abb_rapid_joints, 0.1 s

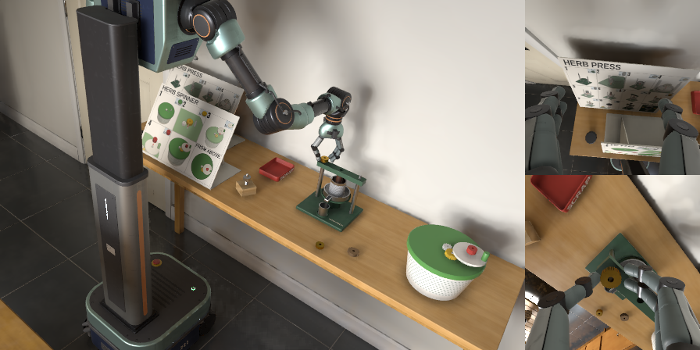R joints 9 37 80 36 -91 36, 451 -478 975, -1 0 -100, 75 -66 -1, 33, tips 0 -26 145, 12 24 146, -12 24 146. L joints -3 10 139 7 -106 100, 441 260 1162, 50 2 -87, 5 -100 0, 126, tips 0 75 145, 12 -74 147, -12 -74 147. Torso joints 930. Base. Camera -927 -1119 1862, 70 46 -55, 60 -79 10
T_ROB_R: MoveAbsJ [8.6,36.7,80.3,36.4,-91.1,35.9], vmax, fine, tool0;
T_ROB_R: g_MoveTo 32.7;
T_ROB_R: Set_thumb [0.0,-25.6,145.1];
T_ROB_R: Set_index [11.5,24.2,146.5];
T_ROB_R: Set_middle [-11.5,24.2,146.2];
T_ROB_L: MoveAbsJ [-3.2,9.8,139.3,7.1,-105.8,99.6], vmax, fine, tool0;
T_ROB_L: g_MoveTo 126.1;
T_ROB_L: Set_thumb [0.0,75.1,145.4];
T_ROB_L: Set_index [11.5,-74.1,146.5];
T_ROB_L: Set_middle [-11.5,-74.1,146.5];
Set_torso [930.1];
Set_base [0.0,0.0,0.0];

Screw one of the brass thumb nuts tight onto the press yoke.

T_ROB_R: MoveAbsJ [8.4,37.0,80.6,36.9,-90.9,7.0], vmax, fine, tool0;
T_ROB_R: g_MoveTo 32.5;
T_ROB_R: Set_thumb [0.0,-24.9,145.0];
T_ROB_R: Set_index [11.5,24.4,146.4];
T_ROB_R: Set_middle [-11.5,23.7,146.6];
Set_base [0.1,-0.1,0.0];
